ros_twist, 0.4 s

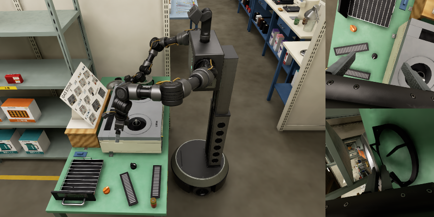R 708 -310 918, 89 -10 -45, -45 5 -89, 8. L 577 506 1166, 24 0 -97, 0 -100 0, 110. Base. Camera 302 1419 2120, 2 -76 -65, -100 0 -4

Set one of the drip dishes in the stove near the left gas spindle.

right_twist: {linear: {x: -0.043, y: 0.033, z: 0.198}, angular: {x: -0.05, y: 0.16, z: 0.37}}
right_gripper: {position: 0.000}
left_twist: {linear: {x: 0.000, y: 0.000, z: 0.000}, angular: {x: 0.00, y: 0.00, z: 0.00}}
left_gripper: {position: 0.110}
cmd_vel: {linear: {x: 0.000, y: 0.000}, angular: {z: 0.000}}
